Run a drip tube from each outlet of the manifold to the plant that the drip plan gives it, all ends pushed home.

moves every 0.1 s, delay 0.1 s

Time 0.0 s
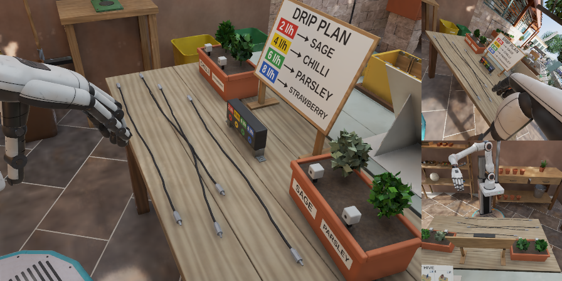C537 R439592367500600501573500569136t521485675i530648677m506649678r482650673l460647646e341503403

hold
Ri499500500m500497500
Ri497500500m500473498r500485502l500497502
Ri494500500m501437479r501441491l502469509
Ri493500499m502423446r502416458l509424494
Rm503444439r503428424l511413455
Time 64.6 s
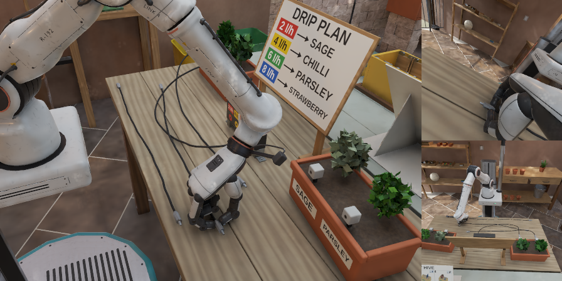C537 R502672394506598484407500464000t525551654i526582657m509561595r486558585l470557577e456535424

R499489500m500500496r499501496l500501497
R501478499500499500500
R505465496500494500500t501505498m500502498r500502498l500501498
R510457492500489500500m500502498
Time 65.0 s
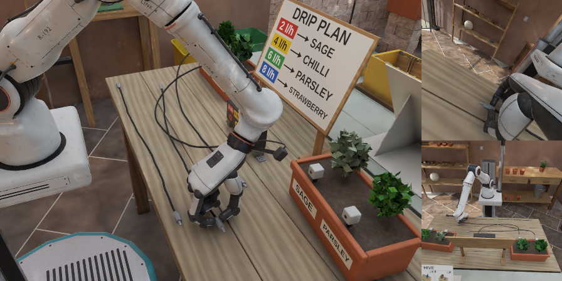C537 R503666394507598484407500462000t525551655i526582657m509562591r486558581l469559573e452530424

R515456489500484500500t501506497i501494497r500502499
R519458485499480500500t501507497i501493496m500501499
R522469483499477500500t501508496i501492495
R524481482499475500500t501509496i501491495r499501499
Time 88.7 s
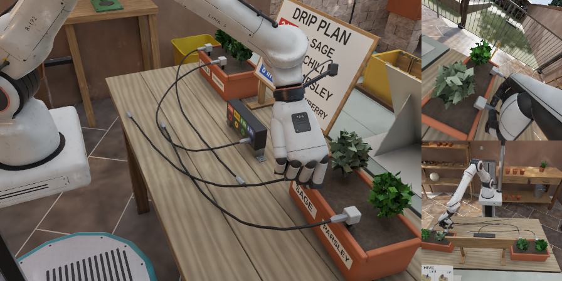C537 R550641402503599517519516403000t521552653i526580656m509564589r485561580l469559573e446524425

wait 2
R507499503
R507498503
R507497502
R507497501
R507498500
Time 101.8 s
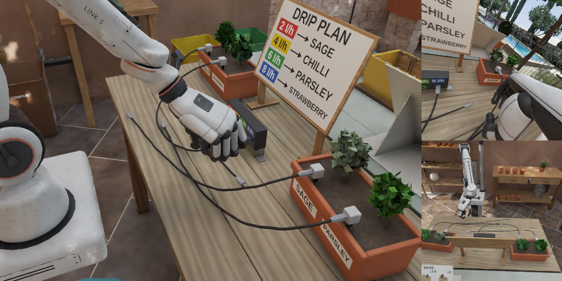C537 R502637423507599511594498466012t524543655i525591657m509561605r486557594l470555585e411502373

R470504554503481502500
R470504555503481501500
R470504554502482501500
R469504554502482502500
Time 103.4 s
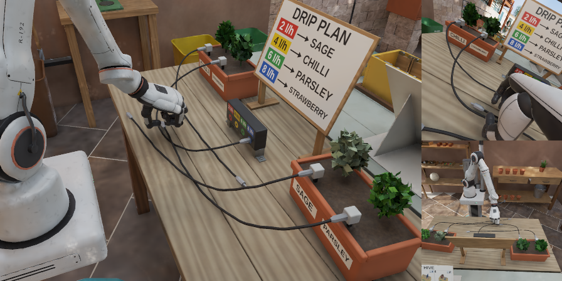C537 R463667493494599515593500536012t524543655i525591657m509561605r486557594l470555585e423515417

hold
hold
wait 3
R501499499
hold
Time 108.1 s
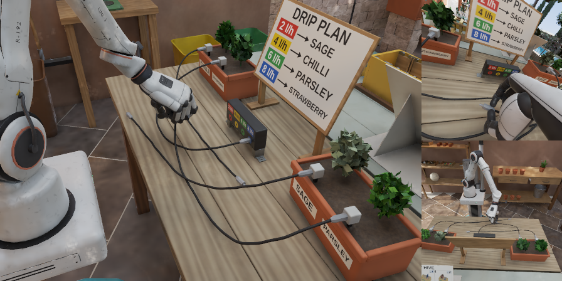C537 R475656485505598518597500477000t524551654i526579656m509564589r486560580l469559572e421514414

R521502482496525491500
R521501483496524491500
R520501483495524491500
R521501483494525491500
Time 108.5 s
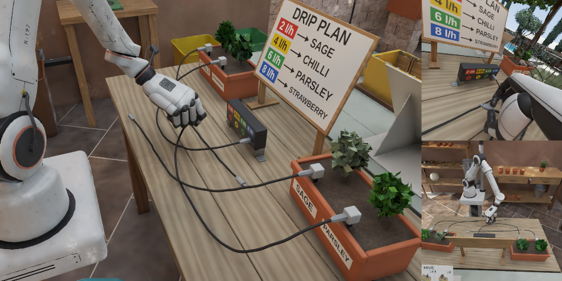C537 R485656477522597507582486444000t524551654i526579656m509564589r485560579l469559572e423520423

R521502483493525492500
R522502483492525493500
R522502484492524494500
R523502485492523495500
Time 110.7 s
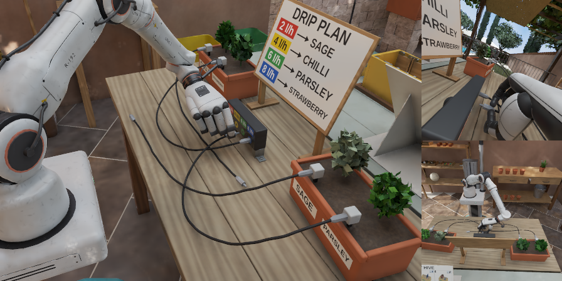C537 R514661470536590474527463411000t524551654i526579656m509564589r485560579l469559572e443550443

R506499501
R504499501
R503499500
hold
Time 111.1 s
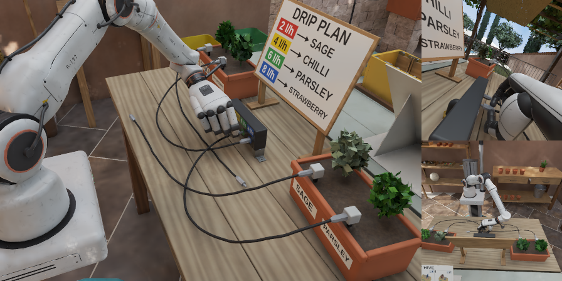C537 R517662471535590474527463411000t524551654i526579656m509564589r485560579l469559572e445552443

hold
hold
R501499500t503517492i503484492r500501501l501500501
R502499500t504522489i504480489
R503499500i503479488r500501500
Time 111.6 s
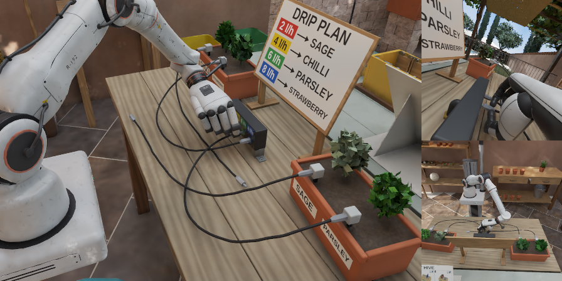C537 R517661471536590474527463411000t524552654i527579656m509564589r485561580l469559572e445552443

Rt504522488i503479487
R502499500
R503499501
R504499501502501500500
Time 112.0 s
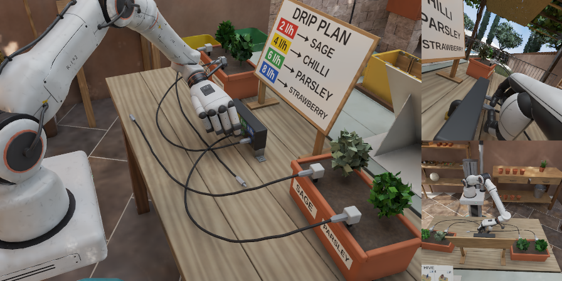C537 R518661471536590474527463411000t523552654i527579656m509564589r486561580l469559573e445553443

R507498501504501501500
R508498502505501502500
R509498503506501502500
R509498502505500502500
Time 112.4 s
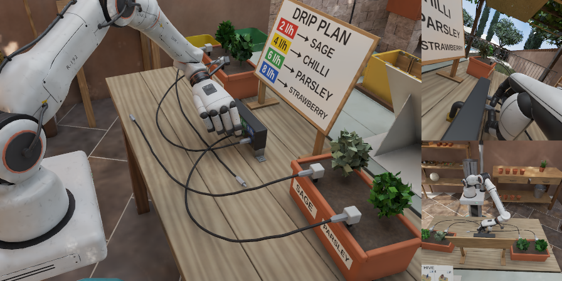C537 R519661472534591478526469409000t522552654i526579656m509564589r486561580l469559573e446551442

R508498500505500503500
R507498501505500503500
R507498502505500502500
hold
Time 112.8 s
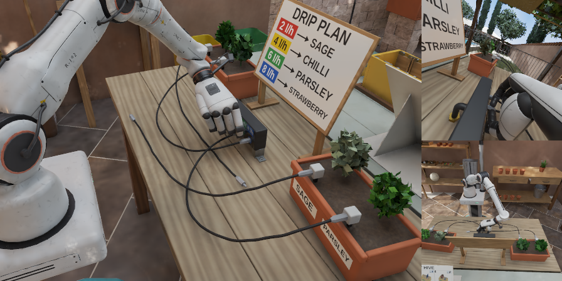C537 R520662472531594484526476406000t522552654i526579656m509564589r486561580l469559573e447548440

R506498502502499501500
hold
hold
R502498500
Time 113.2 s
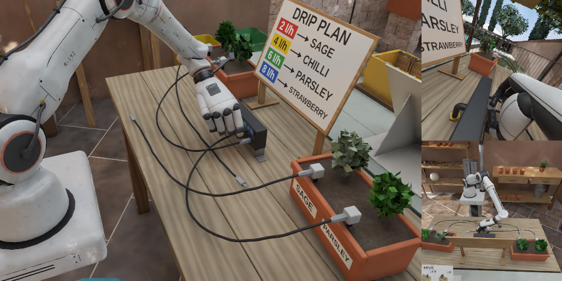C537 R520662472530594486526478406000t521552654i526579656m509564589r486561580l469559573e447547439

R498498498
hold
hold
R499499499t504517492i503484491
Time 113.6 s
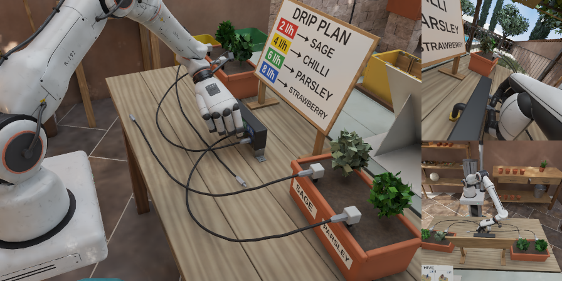C537 R519661472530594487526478406000t523552654i527579656m509564589r486561580l469559573e447546439

Rt501506497i501494497
Rt499499500i499500500
Rt499498500i497501500
Rt500498500i499502500
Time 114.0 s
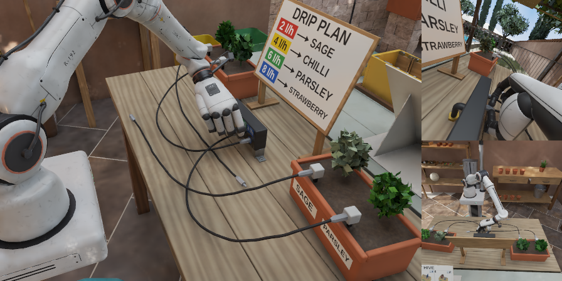C537 R519661472530594487526479406000t523551655i528580657m509564589r486561580l469559573e446546439

Rt500498499i499502499
Rt500495500i498507499m500499502r500499502l500499502
Rt501493500i498510499m500499508r500500505l500500504
Rt502495500i499508500m500497511r500497508l500498504
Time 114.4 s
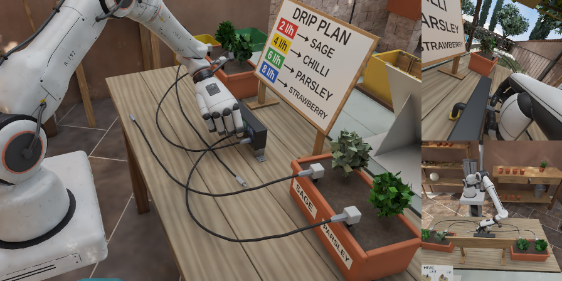C537 R519661472530594487526479406004t522548654i526583656m509564590r486561580l469559573e446546439

Rm500498510r500499504l501497508
Rt501500500i500500501m500500508r500496506
Rr500497505l500501504
R499497499m500501503r500498505l501500503
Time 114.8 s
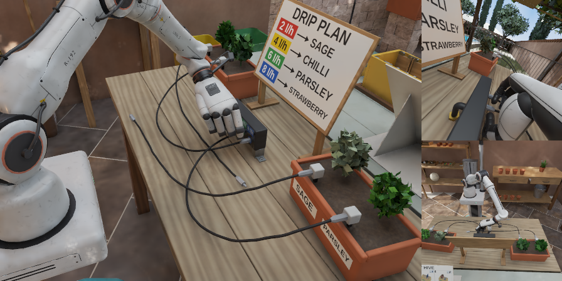C537 R519662472530594487526479406012t524543654i525591657m509561603r486557589l469556582e446546439

R496489500r500500503
R492479500m500500501r500501502l501499502
R486468497500502500500
R482463492500506501500
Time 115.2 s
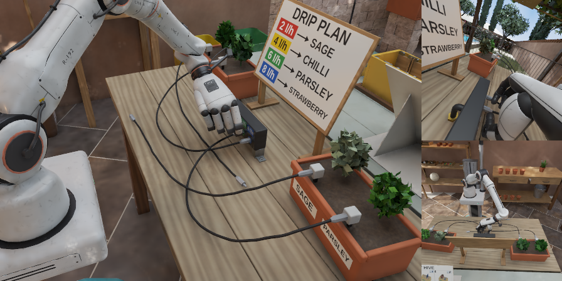C537 R517656472530594487526479406012t524543654i525591657m509562605r486556593l470556584e444541436

R483465486502513502500
R488473481503519503500
R495485479503523504500
R501495480503525504500
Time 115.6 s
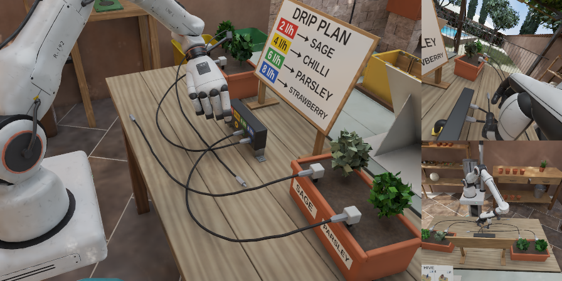C537 R510642466525596485506483402012t524543654i525591657m509562605r486557593l470556584e444535431

R504500481504525504500
R505500481505525504500
R504499480505525503500
R504499479505526502500
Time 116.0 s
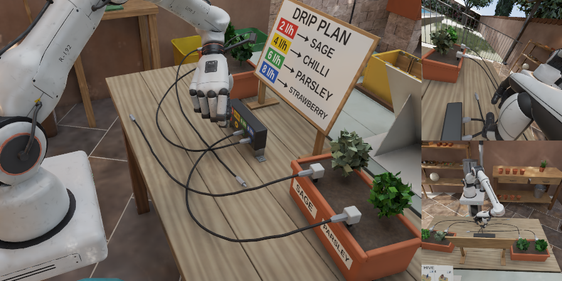C537 R511642459514598484470489405012t524543654i525591657m509562605r486557593l470556584e453537428

R504499479505525501500
R504500480506525501500
R503502479506525501500
R503506479506524500500
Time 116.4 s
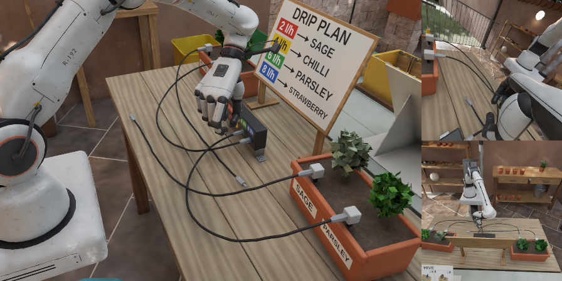C537 R512642452508599487440494420012t524543654i525591657m509562605r486557593l470556584e458537422

R503519479505520500500
R503532480504516500500
R502539484503510500500
R501538488502505499500
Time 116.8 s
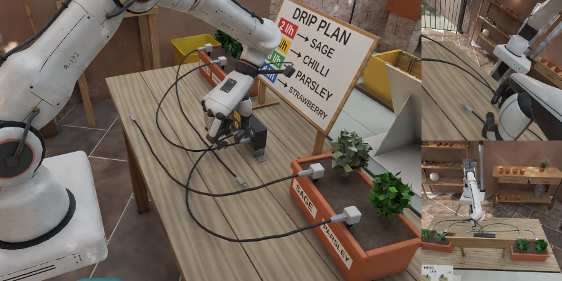C537 R513651443505600492418499442012t524543654i525591657m509562605r486557593l470556584e464537416

R500532491
R500525493
R500513496501499500500
hold
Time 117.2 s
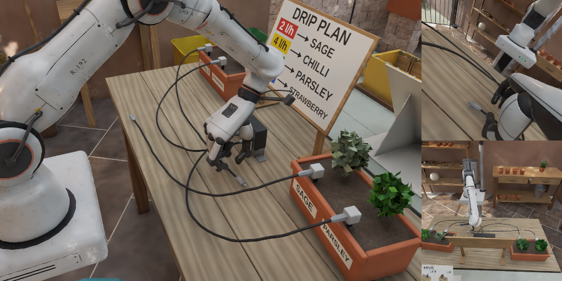C537 R514666439505600492416500446012t524543654i525591657m509562605r486557593l470556584e469542416

hold
R500499499
hold
R502501497
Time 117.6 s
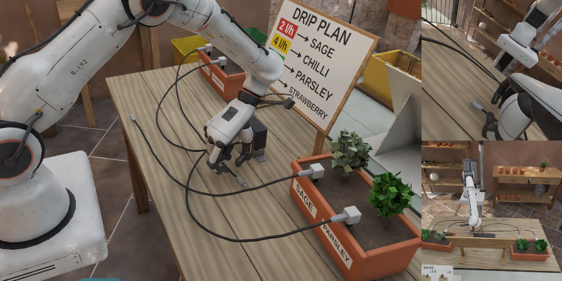C537 R514666439505600493416500446012t524543654i525591657m509562605r486557593l470556584e469542416

R505503492500501500500
R507506488500503500500
R508508487500503500500
R507510490500502500500
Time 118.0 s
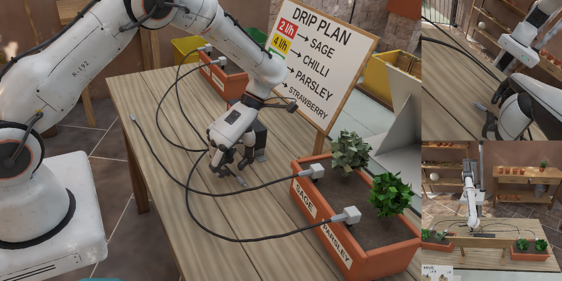C537 R516668437505600493415500448012t524543654i525591657m509562605r486557593l470556584e470543415

R504511494
R501508497
hold
hold
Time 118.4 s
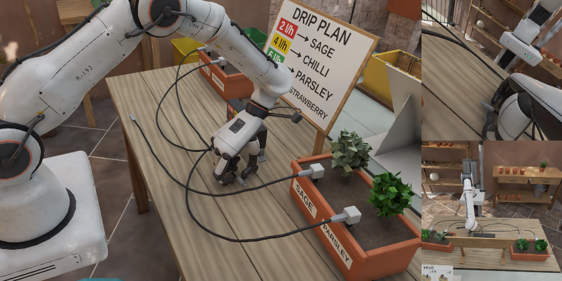C537 R518673434504600492414500449012t524543654i525590656m509562605r486557593l470556584e473546415

R500500499
Rt500504500i500495500
hold
Rt500504500i500495500
R499500499t500503500i501495500
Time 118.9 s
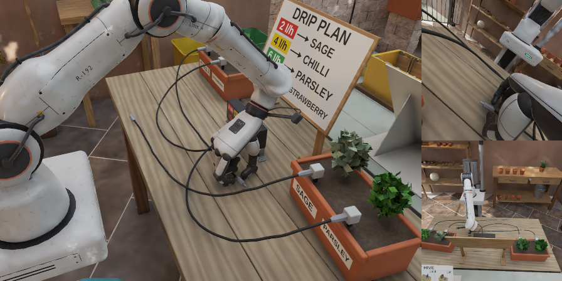C537 R518673434505600492414500449006t524546654i525587656m509562605r486557593l470556584e473546415

Ri501495500
Rt500502500i501495500
Rt500503500i500496500
Rt500500499i500499499
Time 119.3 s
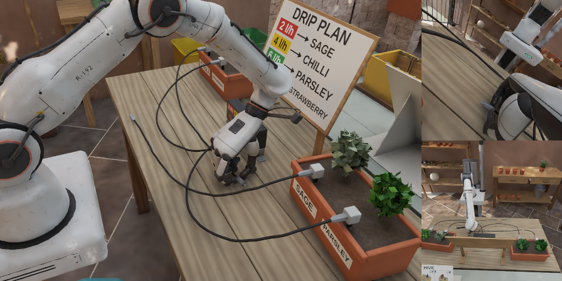C537 R518673434505600492414500449002t524549655i526582656m509562605r486557593l470556584e473546415

Rt501505497i501496497m500500497r500501497l501500498
Rt501509495i501492495m500499495r500500496l501501496
Rt501510496i501491496r500500496
Ri501490496m500500495r500500496l501501496
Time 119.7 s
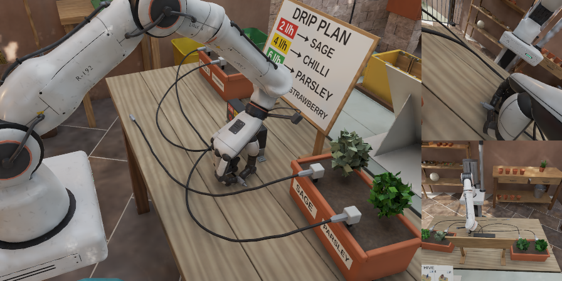C537 R518673434505600492414500449000t525550653i526580655m509561601r486557590l470557581e473546415

Rt501509497m500500495r500500496l501501497
Rt501510497r500501496l500501497
Rt501510496m500500496r500501496l500501497
Rm500500496r500501496l500501497
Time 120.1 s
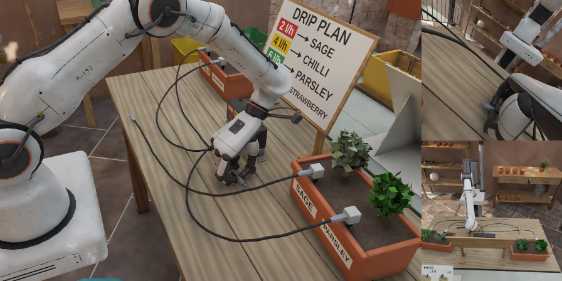C537 R518673434505600492414500449000t524550654i526580656m509561596r486557586l470558577e473546415

hold
R499499499m500501496r499501497l500501497
hold
Rr499502498l500501498
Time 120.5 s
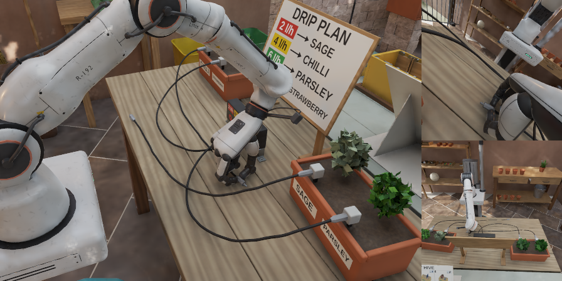C537 R518673434505600492414500449000t524550654i526580656m509562592r486558582l469559575e473546415

Rm500502498r500502498
hold
R499498499
R499489500
R498478502500498501500
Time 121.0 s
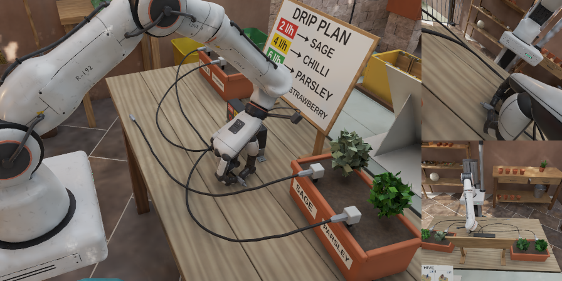C537 R517672434505600492414500449000t524550654i526580656m509564589r486560580l469560573e472545414

R495470508499491502500
R491467515497484503500
R489473521495479504500
R487482525494476505500
